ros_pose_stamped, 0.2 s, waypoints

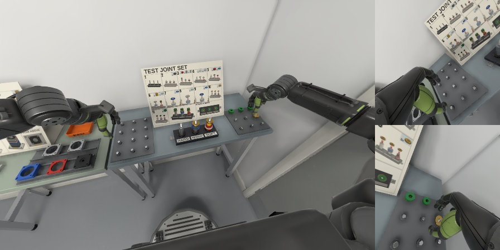R 545 -447 887, -1 0 -100, 95 -30 0, 46, tips 15 16 124, 24 78 126, 7 77 125, -10 40 66, -21 39 59. L 449 209 969, 1 -1 -100, -100 8 -1, 53, tips 15 -13 124, 24 -81 126, 6 -81 125, -10 -40 66, -21 -39 59. Base. Head -10 48. Camera 100 -14 1329, 66 -12 -75, -17 -98 0
right_pose: {position: {x: 0.5446, y: -0.4472, z: 0.8866}, orientation: {x: -0.807, y: -0.591, z: 0.003, w: 0.001}}
right_gripper: {position: 0.0463}
right_thumb: {thumb_x: 0.0152, thumb_y: 0.0163, thumb_z: 0.1244}
right_index: {index_x: 0.0242, index_y: 0.0777, index_z: 0.1259}
right_middle: {middle_x: 0.0066, middle_y: 0.0774, middle_z: 0.1255}
right_ring: {ring_x: -0.0101, ring_y: 0.0402, ring_z: 0.0658}
right_little: {little_x: -0.0214, little_y: 0.0385, little_z: 0.0592}
left_pose: {position: {x: 0.4486, y: 0.2095, z: 0.9693}, orientation: {x: -0.678, y: 0.735, z: -0.004, w: 0.000}}
left_gripper: {position: 0.0533}
left_thumb: {thumb_x: 0.0152, thumb_y: -0.0126, thumb_z: 0.1242}
left_index: {index_x: 0.0237, index_y: -0.0810, index_z: 0.1256}
left_middle: {middle_x: 0.0062, middle_y: -0.0808, middle_z: 0.1251}
left_ring: {ring_x: -0.0096, ring_y: -0.0400, ring_z: 0.0658}
left_little: {little_x: -0.0214, little_y: -0.0390, little_z: 0.0592}
base: {forward: 0.0000, left: 0.0000, turn_left: 0.000}
head: {pan: -0.174, tilt: 0.839}

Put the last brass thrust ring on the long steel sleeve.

right_pose: {position: {x: 0.5507, y: -0.4990, z: 0.8416}, orientation: {x: -0.811, y: -0.585, z: 0.002, w: -0.002}}
right_thumb: {thumb_x: 0.0153, thumb_y: 0.0157, thumb_z: 0.1246}
right_index: {index_x: 0.0243, index_y: 0.0779, index_z: 0.1259}
right_middle: {middle_x: 0.0066, middle_y: 0.0779, middle_z: 0.1254}
right_ring: {ring_x: -0.0101, ring_y: 0.0402, ring_z: 0.0657}
right_little: {little_x: -0.0211, little_y: 0.0386, little_z: 0.0593}
left_pose: {position: {x: 0.4486, y: 0.2096, z: 0.9694}, orientation: {x: -0.678, y: 0.735, z: -0.005, w: 0.000}}
left_gripper: {position: 0.0534}
left_index: {index_x: 0.0237, index_y: -0.0811, index_z: 0.1256}
left_middle: {middle_x: 0.0061, middle_y: -0.0812, middle_z: 0.1251}
left_little: {little_x: -0.0212, little_y: -0.0389, little_z: 0.0591}
base: {forward: -0.0001, left: -0.0001, turn_left: 0.000}
head: {pan: -0.179, tilt: 0.835}
